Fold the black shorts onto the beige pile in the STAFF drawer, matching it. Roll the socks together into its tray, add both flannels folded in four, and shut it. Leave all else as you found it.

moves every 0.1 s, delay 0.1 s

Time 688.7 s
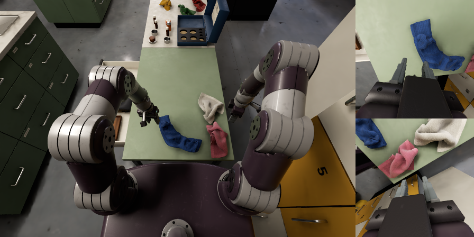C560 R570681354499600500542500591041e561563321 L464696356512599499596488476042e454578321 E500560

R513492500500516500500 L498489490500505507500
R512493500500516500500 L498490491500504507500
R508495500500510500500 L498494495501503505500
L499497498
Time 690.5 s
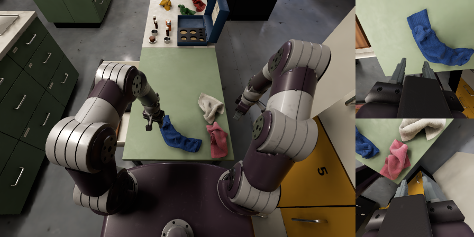C560 R576677355500600500565500576041e564561319 L471693349499600500594501467045e462573317 E500560

L542512486501503501503
L541512485500503501500
L541512485501502501500
L541512485501502501500
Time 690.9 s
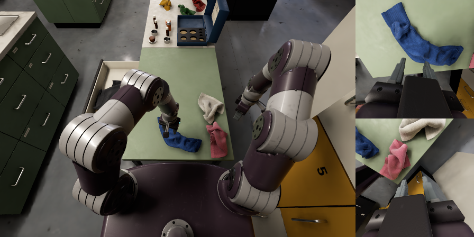C560 R576677355500600500565500576041e564561319 L489699343496600502593505463048e475578315 E500560

L541512485500502501500
L541512485500502501500
L541512486501503500500
L541511486501503500500
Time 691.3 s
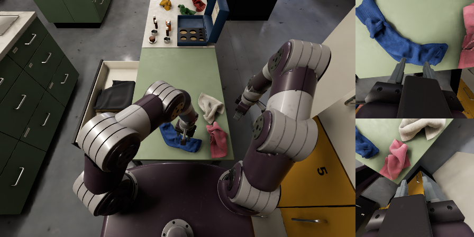C560 R576677355500600500565500576041e564561319 L507705337493600503592508460048e488584311 E500560

L535514487
L525520491
L518524493
L517525494
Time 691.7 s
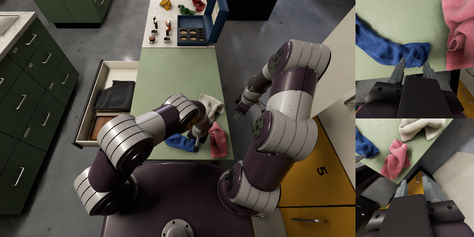C560 R576677355500600500565500576041e563561319 L520713332492600504591509459048e498593307 E500560

L513521495
L505514497
L501509499
L500508500
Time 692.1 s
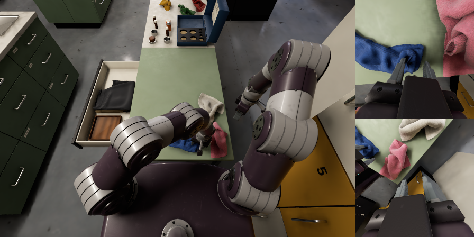C560 R576677355500600500565500576041e563561319 L525721330492600503591509459048e502602306 E500560

L499509499
L499508500
L498506500500500500491
L495503500
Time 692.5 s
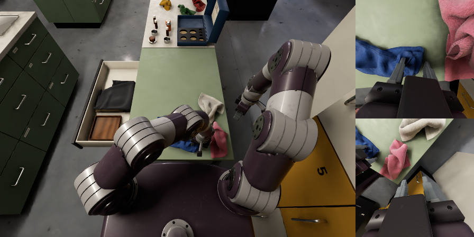C560 R576677355500600500565500576041e563561319 L525725331493600503591508459048e503606307 E500560

L494501501501500501486
L493501501
L493502501500500501490
L493502501501500502500
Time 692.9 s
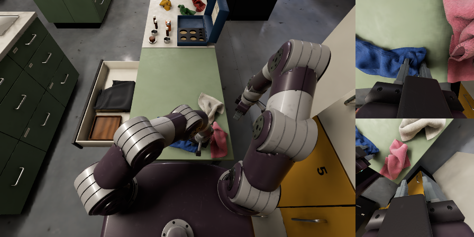C560 R576677355500600500565500576041e563561319 L523725332491600504591510459021e502606307 E500560

L493502501501500503490
L493502501501500503500
L494502501501500502489
hold
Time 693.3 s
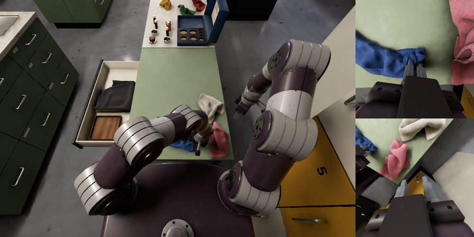C560 R576677355500600500565500576041e563561319 L521725333487599506590514459007e502607308 E500560

L498502499501500501500
hold
hold
hold
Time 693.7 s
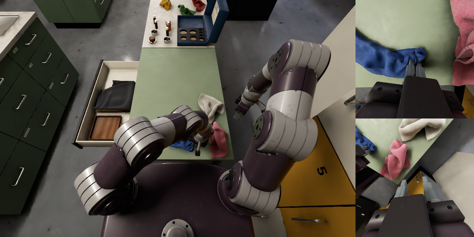C560 R576677355500600500565500576041e563561319 L521725333486599507590515459007e502607307 E500560

L496493499496500493500
L494484500493500486500
L492482502493500484500
L491485502493500485500
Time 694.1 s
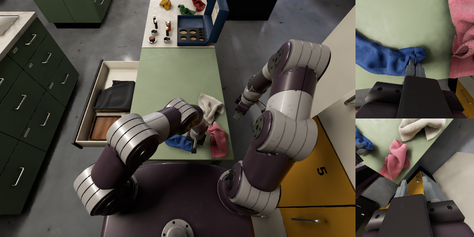C560 R576677355500600500565500576041e563561319 L519721333500600500591500458006e498601310 E500560

L491488504493500485500
L490491505494501485500
L489494505494501485500
L488496505494500484500
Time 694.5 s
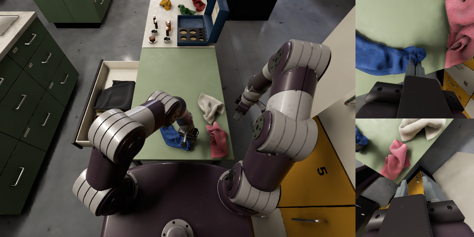C560 R576677355500600500565500576041e564561319 L515716335521597490588477459006e486598314 E500560

L488498505494500484500
L488501505494501485500
L488504504493501485500
L489506503493500485500
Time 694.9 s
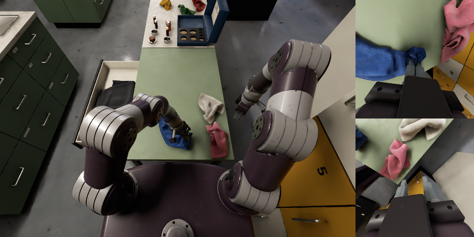C560 R576677355500600500565500576041e564561319 L510717337543588480580453463006e473603317 E500560

L492509503494500485500
L494511502495500486500
L496507500497500491500
L498501499
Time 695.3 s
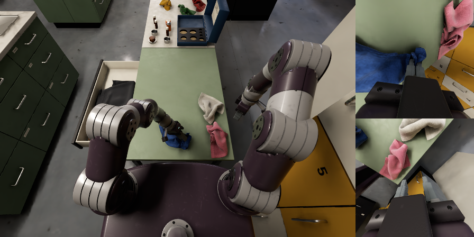C560 R576677355500600500565500576041e564561319 L508721338560575472568434468006e465615321 E500560

hold
hold
hold
hold
L496501501
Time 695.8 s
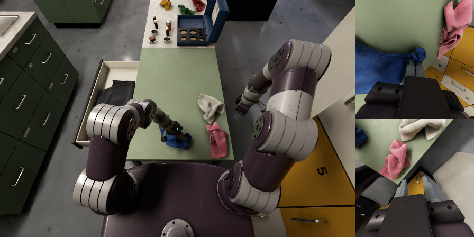C560 R576677355500600500565500576041e564561319 L507721339561574472567433468006e464617322 E500560

L493501502500500500514
L497499500
L501498498500500500505
L499498499502500503500
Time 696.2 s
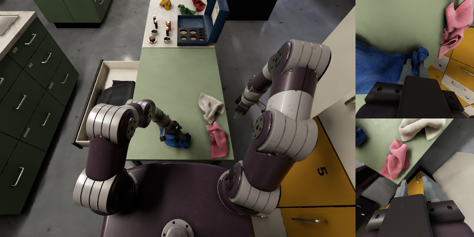C560 R576677355500600500565500576041e564561319 L506721339561574472567433469020e463617322 E500560

L493497502504500507500
L488495504505499511500
L485492505506499514506
L486483505506500516500
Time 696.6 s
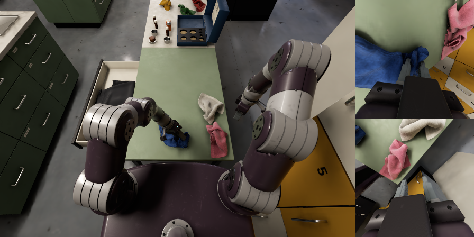C560 R576677355500600500565500576041e564561319 L504720340553581476574442466024e464612321 E500560

L487476505507501516505
L487476507507502516500
L487480510507503516505
L487482512508504516500
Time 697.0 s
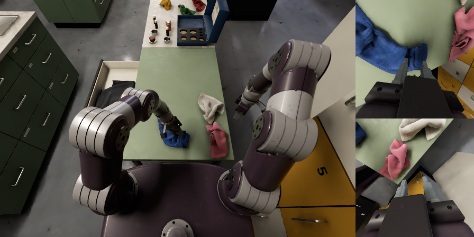C560 R576677355500600500565500576041e564561319 L498711344532593485584464460035e467597319 E500560

L488483511508504515500e510481495
L493488507505503509500e506490495
L497495502e503498499
Le502501501
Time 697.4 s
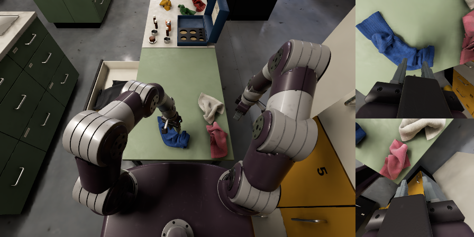C560 R576678355500600500565500576041e564561319 L493705348514599495587486453040e471589317 E500560

hold
L501500498500499501500
L509505492501495506500
L518510486503490510503
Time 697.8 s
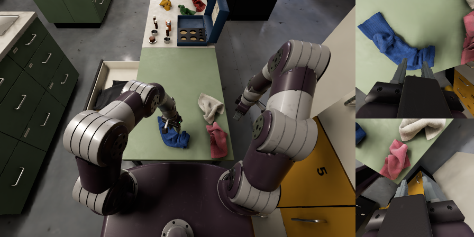C560 R576678355500600500565500576041e564562319 L493705348512599495587487453040e472589317 E500560

L522512484505488512500
L523513484505488513500
L522513483504487512500
L520512485504488511500
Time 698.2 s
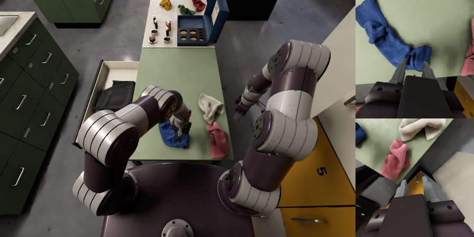C560 R576678355500600500565500576041e564562319 L502711342495600501594505467043e485592313 E500560

L512511491503493507500
L504512496501497502500
L500512498
L500512499
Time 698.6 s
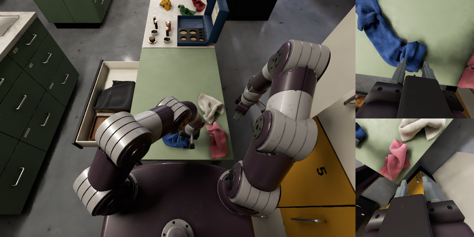C560 R576678355500600500565500576041e563562319 L508716338483598504596518478043e493599310 E500560

L501511500
L501511499
L500512499
L500511500500500499494
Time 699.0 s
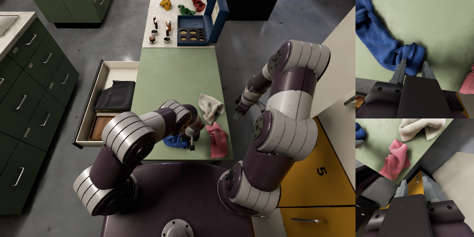C560 R576678355500600500565500576041e564562319 L509722338483599504596517479043e494605310 E500560

L499506500
L497502500500500500493
L495502500
L495503500500500500492
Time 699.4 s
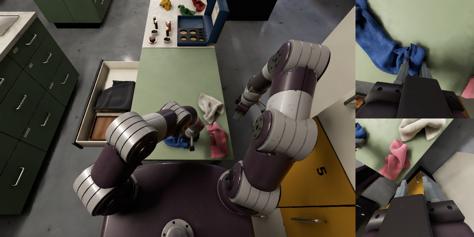C560 R576678355500600500565500576041e564562320 L508725338483598504596517479030e494607311 E500560

L494503499
L494503499500500500493
L494504500500500501500
L494504499500500501491
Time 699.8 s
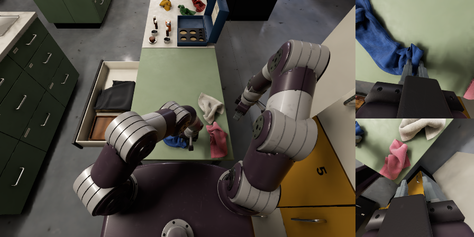C560 R576678355500600500565500576041e564562320 L507725339482598504596518479017e494607312 E500560

L495504499500500501492
L497504498500500500495
L497504498500500500495
hold
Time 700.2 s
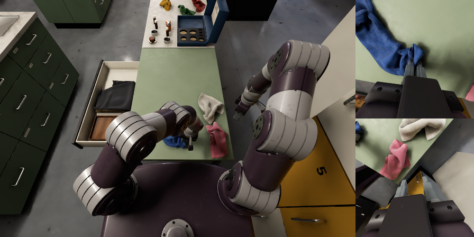C560 R576678355500600500565500576041e564562320 L506725339481598505596520479007e494607312 E500560

hold
hold
hold
L496499499499502495500
L494493499498504492500
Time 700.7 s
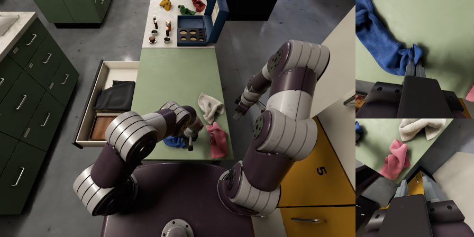C560 R576678355500600500565500576041e563562320 L506724339482598505596519478007e494607311 E500560

L493490499498504491500
L494487500498504490500
L494485500496506489500
L492484501495507488500
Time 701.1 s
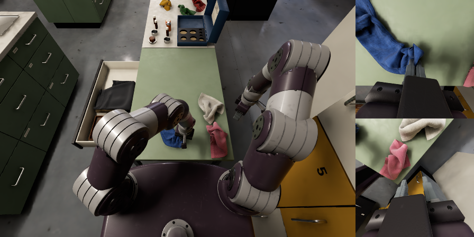C560 R576678355500600500565500576041e564562319 L504720339496600501596504471007e488600313 E500560

L490486504496508487500
L489488505496508486500
L488490505495508487500
L487493505494509487500
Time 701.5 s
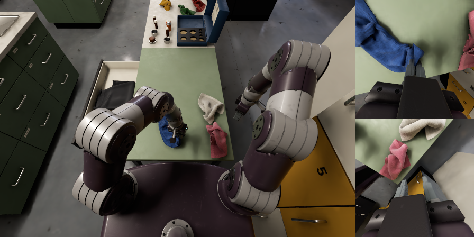C560 R576678355500600500565500576041e564562319 L500714341516599494591483461007e478595316 E500560

L486496505494509487500
L486498505494508488500
L491499503497505493500
hold
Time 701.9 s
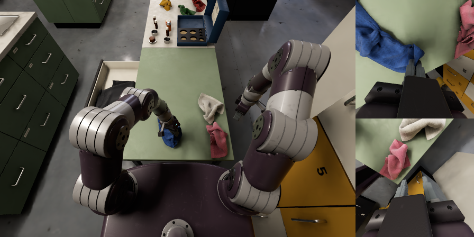C560 R576678355500600500565500576041e564562319 L494713344531593482581464454007e467598319 E500560

hold
L500499498500500500500
L500499499
hold
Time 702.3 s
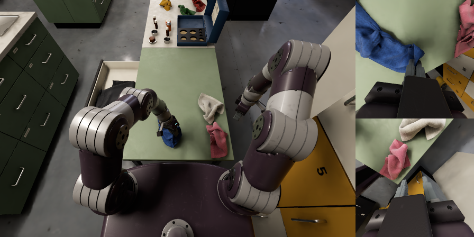C560 R576678355500600500565500576041e564562319 L494713344532593482581464453007e465599320 E500560

hold
hold
hold
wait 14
L494501502497504494500
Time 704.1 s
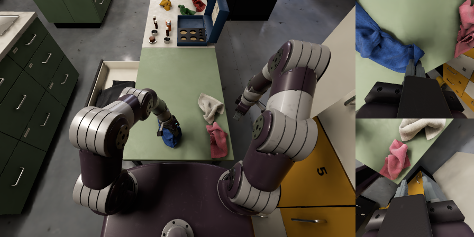C560 R576678355500600500565500576041e564562319 L494713344532593482581464453007e466599320 E500560

L488503504494507489500
L487506504493508488500
L489508504493508489500
L492509503493507491500e489523521
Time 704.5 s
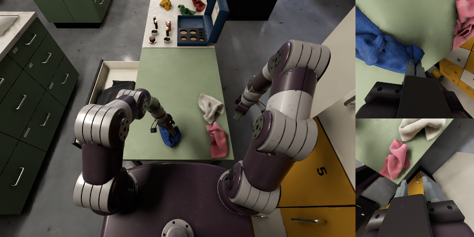C560 R576678355500600500565500576041e564562319 L490715346542585470569448450007e460606324 E500560

Re499502500 L495510502494506492500e493516528
Re500501502 L496509500495505493500e495510532
L497505499497503496500e497503523
hold
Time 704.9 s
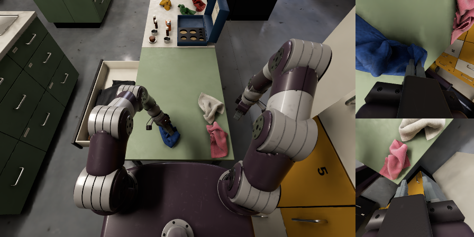C560 R576677355500600500565500576041e564561319 L488718346548577458559436450007e456613335 E500560

L500499500
hold
hold
hold
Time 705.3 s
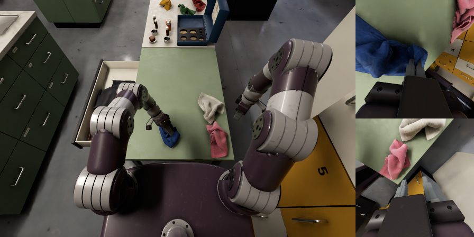C560 R576677355500600500565500576041e564561319 L488718346549577458558436450007e456612338 E500560

L499500500
L499500501
hold
L500499499
